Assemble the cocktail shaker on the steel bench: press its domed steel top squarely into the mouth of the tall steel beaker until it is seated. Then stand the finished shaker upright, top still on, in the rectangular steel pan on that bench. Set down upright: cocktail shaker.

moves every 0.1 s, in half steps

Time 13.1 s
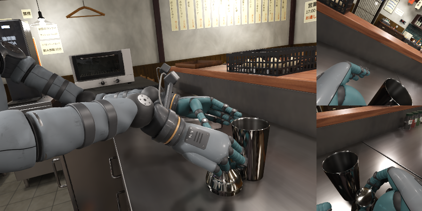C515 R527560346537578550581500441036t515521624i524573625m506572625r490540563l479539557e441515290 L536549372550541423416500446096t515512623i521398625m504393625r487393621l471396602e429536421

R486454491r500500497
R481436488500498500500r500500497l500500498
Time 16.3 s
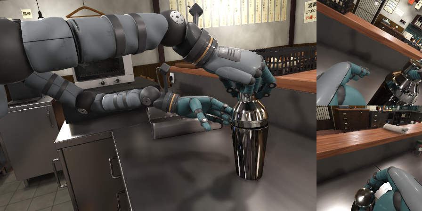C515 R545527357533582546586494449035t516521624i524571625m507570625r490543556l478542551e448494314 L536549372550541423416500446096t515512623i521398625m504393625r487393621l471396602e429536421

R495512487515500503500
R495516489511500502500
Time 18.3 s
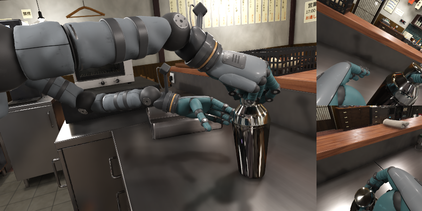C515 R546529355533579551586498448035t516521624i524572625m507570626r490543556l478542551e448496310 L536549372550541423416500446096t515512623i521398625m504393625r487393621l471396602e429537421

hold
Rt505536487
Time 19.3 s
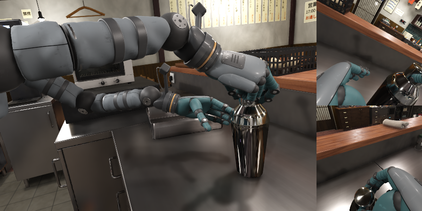C515 R545529355533579551586498448035t518521624i524572625m507570625r490543556l478542551e448496309 L536549372550541423416500446096t515512623i521398625m504393625r487393621l471396602e429537421

hold
hold
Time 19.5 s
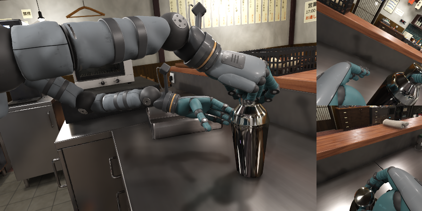C515 R545529355533579551586498448035t518521624i524572625m507570625r490543556l478542551e448496309 L536549372550541423416500446096t515512623i521398625m504393625r487393621l471396602e429537421

hold
R493506498t504535488i498482495
R493514498t504533489i498483495m499484493
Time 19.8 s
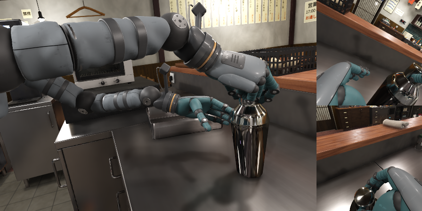C515 R545529355533579551586498449035t518521624i524572625m507570625r490543556l478542551e448496309 L536549372550541423416500446096t515512623i521398625m504393625r487393621l471396602e429537421

R493518498t504531490i498484496m499484494
R493520498t502530491m499485495 L497500497t500496501i500501500m500503500r500504500l501502501
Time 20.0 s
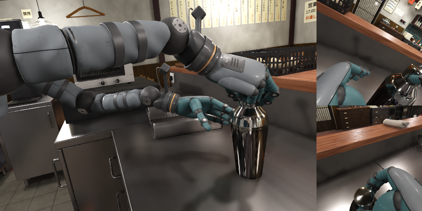C515 R545530355533579552586498449035t519521624i524572625m506570625r490543556l478542551e448497309 L536549372550541423416500446096t515512623i521398625m504393625r487393621l471396602e429536421

R493522498t501529491i498485496m499486495 L504506485t500493502i500499500m500501500r500505500l501503502
Rt500522495i499489498m499490497 L516514471t500489503i500502501m500502501
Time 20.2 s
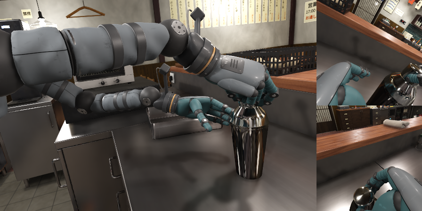C515 R545530355534578552586497449035t521520624i524572625m506569625r490543556l478542551e448497309 L536549371550541423416500446096t515509624i521401626m504395625r487397621l472397603e430536420

R495518495t499508499i500496499m500496499 L523520459t500498501i500496499m500501501
R494514493t499499500i499500500m501500500 L527520452t500502499i500499499m500503500
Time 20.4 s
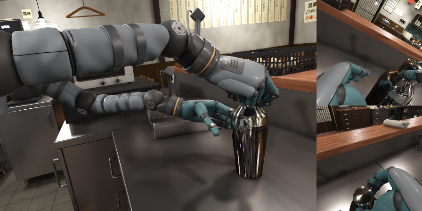C515 R545531355534579552586497449036t522520624i524572626m506569625r490543556l478542551e448497309 L539552367549540423416500446091t515503625i521400626m504395626r487398621l473399604e432535415

R493504496t498499500i499501500m501502500 L527516452
R493492496t499499500i500502500m500503500 L524510455t500500499i500501500m500501500r500504500l500502501
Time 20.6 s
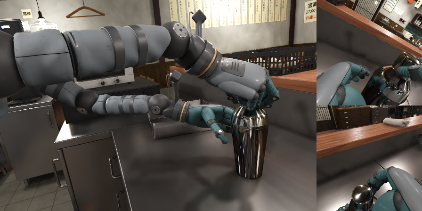C515 R545532355533579551586498448039t521518625i523573626m507570625r490543556l478542551e448497309 L543554362549541423416500446093t515507624i521399625m504398625r487398621l473400604e435533409

R493484498t499498500i500502500m500503500 L516504463t500493500i500506500m500505500r500510500l500507503
R491480496t499495500i500505500m500506500r500499501l500499501 L508502473t500488500i500512500m500511500r500513500l500510504
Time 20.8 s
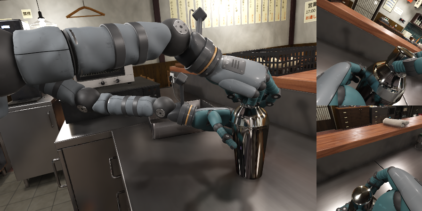C515 R546530354533579551586498448041t520517625i524575626m506572625r490543556l478542551e448497309 L546555358549541423416500446090t515504624i521401626m504398626r487402621l473403606e438530403

R484476485500500502500t497491500i500510500m500511500r500500503l500500503 L501500487t500487500i500511500m500511500r500513500l500511503
R476468471503500503500t496488500i500514500m500515500r500499504l500499504e499484461 L497498497t500488500i500511500m500512500r500513500l499506501
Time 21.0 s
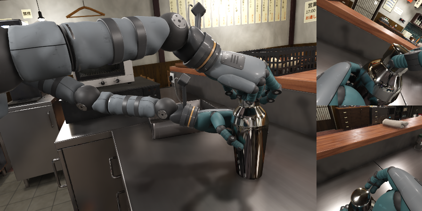C515 R545529354533579551586498448046t520515625i523577626m507575625r490542557l478541552e448496307 L547555356549541423416500446076t515498624i521408625m504405626r487409621l473411609e439528401

R469458456t496486500i500516500m500517500r500497504e494480440 Lt500494500i500499500m500512500r500506500l499501499
R462452445t498487500i500514500m500515500r500497504l501498504 Lt500499500m500511500r500499500
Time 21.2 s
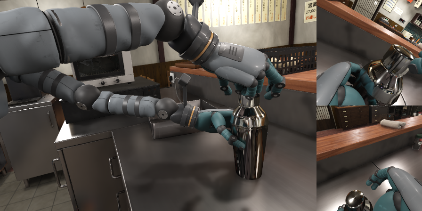C515 R542524349532579552586500448069t517505625i524589626m507588625r490541560l478541555e448493299 L547555356549541423416500446067t515495624i521413626m504413626r487415621l473417611e439528401

R456452437i500507500m500509500r500498504 Lt500488500i500504500m500499500r500501500l499497498
R452454431t499496500r500500502l501499503 Lt501476498i500512500m500499499r500502500l499497498
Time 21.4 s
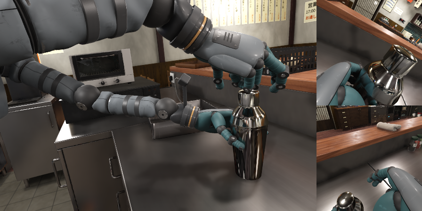C515 R537518342532579552586500448084t516497625i524597626m507596625r490539563l478539557e445491290 L547555356550541423416500446068t515495624i521411626m504414626r487414621l473418611e439528401

R455464433r500500502 Lt502468496i499515499m500502499r500504500l499497498
R461476442l500500502 Lt501472497m500506499l499496498
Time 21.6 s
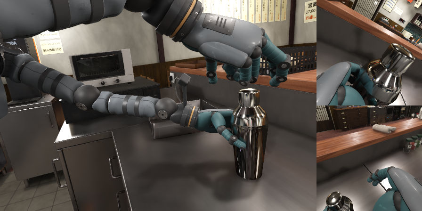C515 R533514334532579552585500448085t515496625i524597626m507597625r490539564l479539558e442490281 L547555356550541423416500446064t516492624i521413625m504411625r487413621l473418611e439528401

R469484456r500500502 Lt501472496i499515499m500509499l499498498
R478488468r500501501 Lr501505500
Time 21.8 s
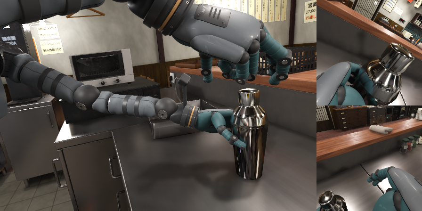C515 R529512329532579552586500448085t515496625i524597626m507597625r490539565l478539559e439490276 L547555356550541423416500446064t516491624i521413625m504412625r487413621l473417611e439528401

R486492485r500501501 Lm500508499
hold
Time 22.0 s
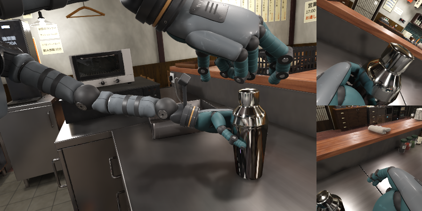C515 R528512326532579552586500448085t515496625i524597626m507597625r490540566l478539560e438490274 L547555356550541423416500446064t516491624i521413625m504412625r487413621l473417610e439528401

R497500503
hold
hold
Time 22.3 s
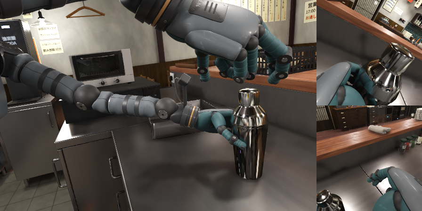C515 R528512326531579552586500448085t515496625i524597626m507597625r490540566l478539560e438490274 L547555356550541423416500446064t516491624i521413625m504412625r487413621l472416609e439528401

hold
R499500502 L492498502
R501500504 L490498502t499472496i500515500
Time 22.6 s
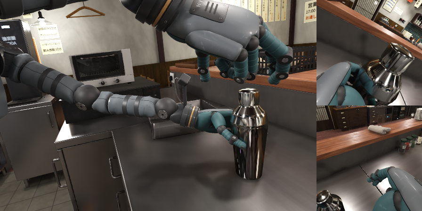C515 R528512326531579552586500448085t515496625i524597626m507597625r490540566l478539560e438490274 L547555356550541423416500446064t516491624i521413625m504412625r487413621l472416609e439528401

L490498502
hold
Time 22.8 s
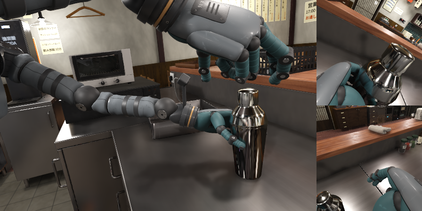C515 R529512327531579552586500448085t515496625i524597626m507597625r490540566l478539560e438490274 L546555356550541423416500446064t515491624i521413625m504412625r487413621l472416609e438529401

hold
L492482502
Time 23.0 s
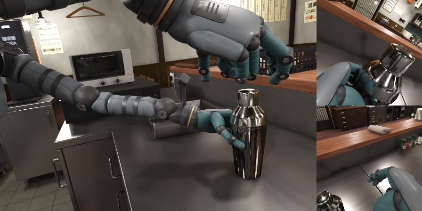C515 R528512327531579552586500448085t515496625i524597626m507597625r490540566l478539560e438490274 L546555356549541423416500446064t515491624i521413625m504412625r487413621l472416609e438529401

L491464506
R497498503 L488444517498498499500e499500529
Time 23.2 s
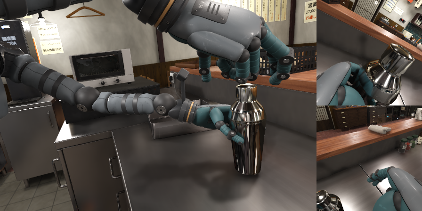C515 R529512327531579552586500449085t515496625i524597626m507597625r490540566l478539560e438490274 L546551357550541423416500446064t514491624i521413625m504412625r487413621l472416609e438530403

L482438535498492500500e493508541
L472448562500488500500e481520550
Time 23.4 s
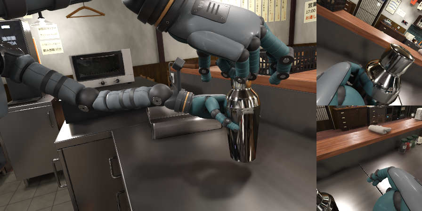C515 R529512327531579552586500449085t515496625i524597626m507597625r490540566l478539560e438490274 L544544362553541425418500442064t514491624i521413625m504412625r487413621l472416609e437531408

L467462582500484498500e472526554
L463470593500482498500
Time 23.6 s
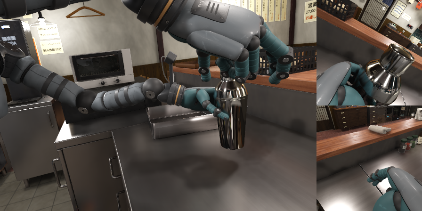C515 R529512327531579552586500449085t515496625i524597626m507597625r490540566l478539560e438490274 L541541372558541429422500437064t514491624i521413625m504412625r487413621l472416609e433535414

L464470595500482500500t502472496m501508499r500505500
L465470595500482500500
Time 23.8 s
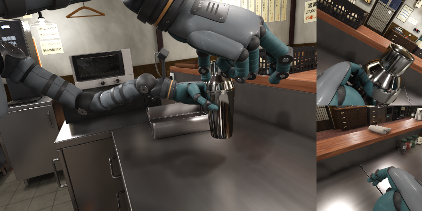C515 R529512327531579552586500449085t515496625i524597626m507597625r490540566l478539560e438490274 L538539380561541432426500433064t514491624i521413625m504412625r487413621l472416609e429537420

L465472593500482498500
L465476595500482498500
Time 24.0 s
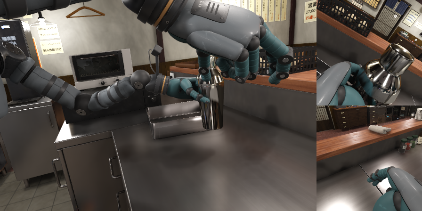C515 R529512327531579552586500449085t515496625i524597626m507597625r490540566l478539560e438490274 L533536393567541438432500427064t514491624i521413625m504412625r487413622l472416609e425539425

L465476595500482500500e471500548
L464480595500482500500e471496548
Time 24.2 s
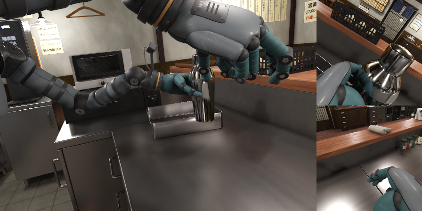C515 R529512327531579552586500449085t515496625i524597626m507597625r490540566l478539560e438490274 L530533403571541443437500422064t514491624i521413625m504412625r487413622l472416609e421539431

L464484595500480500500e468496545
L464490597500480500500
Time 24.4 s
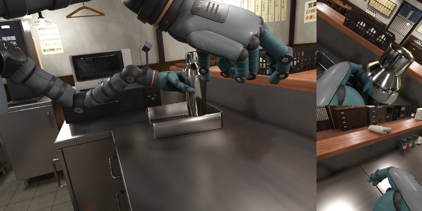C515 R529512327531579552586500449085t515496625i524597626m507597625r490540566l478539560e438490275 L527532412574541447442500418064t514491624i521413625m504412625r487413622l472416609e417539436

L466492597500482500500
L466496597500482500500t503472496
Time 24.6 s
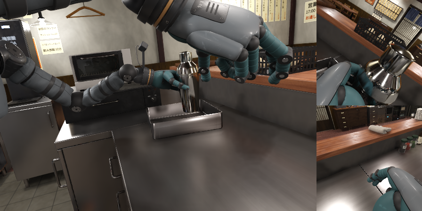C515 R529512327531579552586500449085t515496625i524597626m507597625r490540566l478539560e438490275 L523531425579541454449500414064t514491624i521413625m504412625r487413622l472416609e413539441

L465498593500482500500
L465508593500480500500e462494530
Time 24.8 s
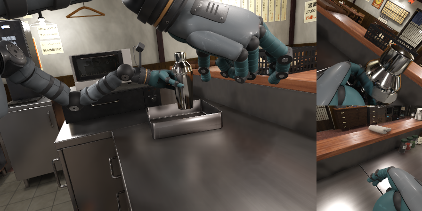C515 R529512327531579552586500449085t515496625i524597626m507597625r490540566l478539560e438490275 L519532436582541459456500410064t515491624i521413625m504412625r487413622l472416609e408538444

L466520589500482500500
L472540571500486500500
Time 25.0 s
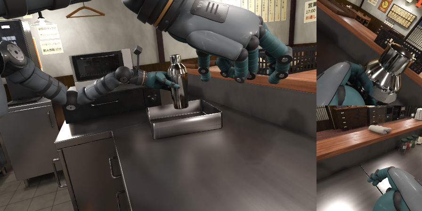C515 R528512327531579552586500449085t515496625i524597626m507597625r490540566l478539560e438489275 L516535446584541465462500408064t515491624i521413625m504412625r487413622l472416609e403538448

L479554550500490500500
L488554526500494500500
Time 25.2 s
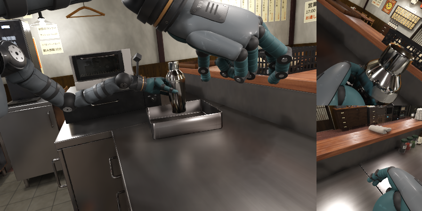C515 R529512327531579552586500448085t515496625i524597626m507597625r490540566l478539560e438490275 L514542451585541467464500407064t515491624i521413625m504412625r487413622l472416609e399539448

L494544510
L498526500502498500500
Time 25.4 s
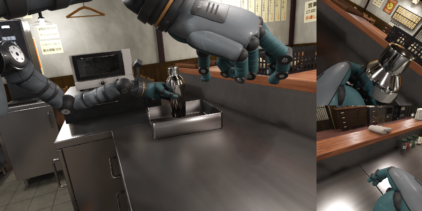C515 R529512327531579552586500448085t515496625i524597626m507597625r490540566l478539560e438490275 L514546452585541468465500406064t515491624i521413625m504412625r487413622l472416609e398541446

hold
hold
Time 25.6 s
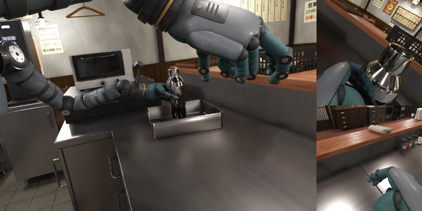C515 R529512327531579552586500448085t515496625i524597626m507597625r490540566l478539560e438490275 L514547452586541468465500406064t515491624i521413625m504412625r487413622l472416609e398542445

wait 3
L499496496
L501496496
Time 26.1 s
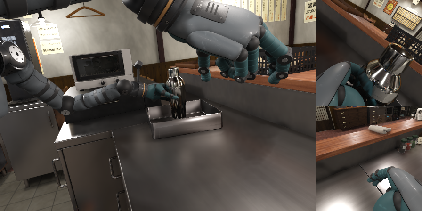C515 R529512327531579552586500448085t515496625i524597626m507597625r490540566l478539560e438490275 L514547452586541468465500406064t515491624i521413625m504412625r487413622l472416609e398542445

hold
hold
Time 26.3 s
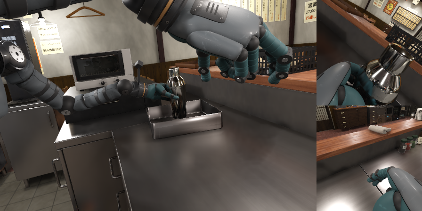C515 R529512327531579552586500448085t515496625i524597626m507597625r490540566l478539560e438490275 L515547451586541468465500406064t515491624i521413625m504412625r487413622l472416609e399542445

L498512499500500502500
L498526499501500504500
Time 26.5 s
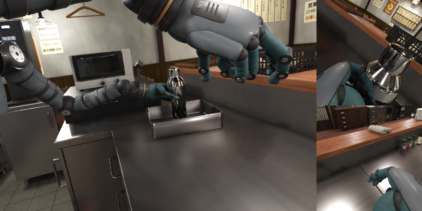C515 R529512327531579552586500448085t515496625i524597626m507597625r490540566l478539560e438490275 L515548451586541468465500406064t515491624i521413625m504412625r487413622l472416609e399542445

L497528497e503502497
L497522497502500501500
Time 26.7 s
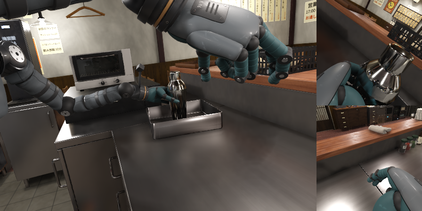C515 R529512327531579552586500448085t515496625i524597626m507597625r490540566l478539560e438490275 L515551451585542469465500406064t515491624i521413625m504412625r487413622l472416609e399543444

L496514499
L496510499500500502500t501479498i500511500m500506500r500504500
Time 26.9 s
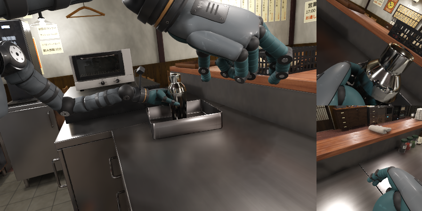C515 R529512327531579552586500448085t515496625i524597626m507597625r490540566l478539560e438490275 L515553451585543469465500406064t515491624i521413625m504412625r487413622l472416609e398543444

Lt500493500i500504500m500502500r500501500
Lt500501500i500499500m500499500r500499500
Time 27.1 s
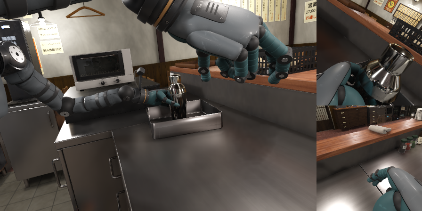C515 R528512327531579552586500448085t515496625i524597626m507597625r490540566l478539560e438490275 L515554451585543469465500406065t515493624i521413625m504412625r487413622l472416609e398543444

Lt500501500m500499500r500498500l500498500
Lt500501500i500498500m500498500r500498500l500497500
Lt501501500i500498500m500497500r500497500
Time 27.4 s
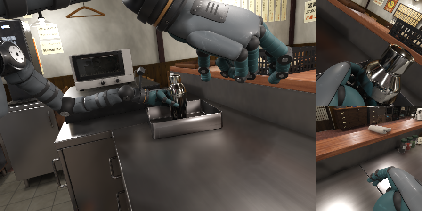C515 R529512327531579552586500448085t515496625i524597626m507597625r490540566l478539560e438490275 L515554451585543469465500406069t515495624i521411625m504410625r487411622l472413609e398543444

Lt501506500i500494500m500494500r500495500l501496500
Lt500512500i500489500m500490500r500490500l500490497
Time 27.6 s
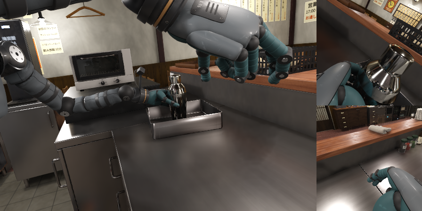C515 R528512327531579552586500448085t515496625i524597626m507597625r490540566l478539560e438490275 L515554451585543469465500406072t515496624i521409625m504408625r487409622l472412609e398543444

Lt500513500i500489500m500489500r500488500l500489496
Lm500493500r501492500l500491496
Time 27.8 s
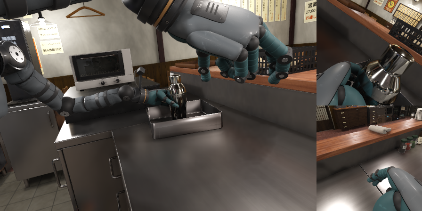C515 R529512327531579552586500448085t515496625i524597626m507597625r490540566l478539560e438490275 L515554451585543469465500406094t515507624i521398625m504399626r487399622l472404606e398543444

Lm500498500l500493497
hold
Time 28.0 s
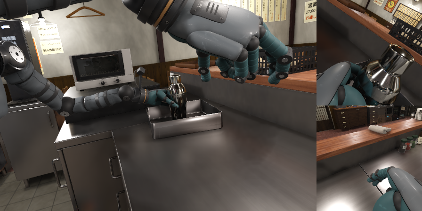C515 R529512327531579552586500448085t515496625i524597626m507597625r490540566l478539560e439490275 L515554451584543469465500406096t515509624i521398625m504398625r488398622l473400605e398543444

L496496499t500503499i500498499m500497500r500496500l500496498
L483486504t500504499i500496499m500496500r500495500l499496498
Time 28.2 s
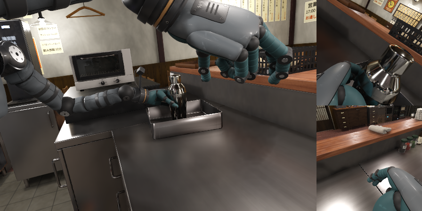C515 R529512327531579552586500448085t515496625i524597626m507597625r490540566l478539560e439490275 L514553451584543469465500406096t515510624i521397625m504396626r488396622l472398604e398543444

L466472512
L451458518
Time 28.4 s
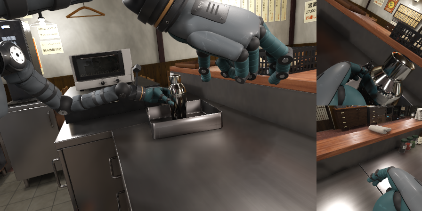C515 R529512327531579552586500449085t515496625i524597626m507597625r490540566l478539560e438490275 L510550453585543469465500406096t515512623i521394624m504394626r488393622l472396603e395542446

L441448520
L431444523
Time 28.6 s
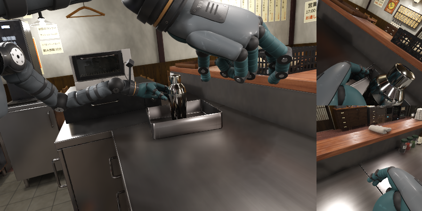C515 R528512327531579552586500449085t515496625i524597626m507597625r490540566l478539560e438490275 L503544456585543469466500406096t515513623i521394624m504394626r488393622l472396602e390539451

L428442524
L433448522e443458537
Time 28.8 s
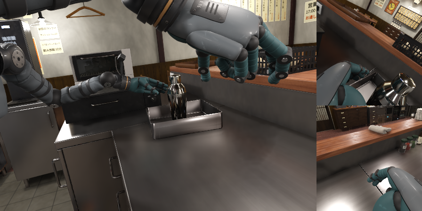C515 R528512327531579552586500449085t515496625i524597626m507597625r490540566l478539560e438490275 L495538458585543469465500406096t515513623i521394624m504394626r488393622l472396602e382535455

L443456518
L454466513
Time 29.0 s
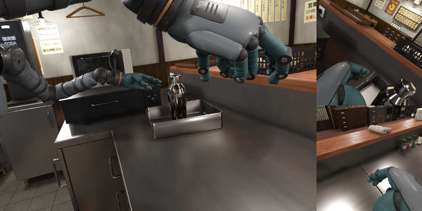C515 R528512327531579552586500449085t515496625i524597626m507597625r490540566l478539560e439490275 L490534460584544469465500406096t515513623i521394624m504394626r488393622l472396602e376531458

L465476510
L481486505
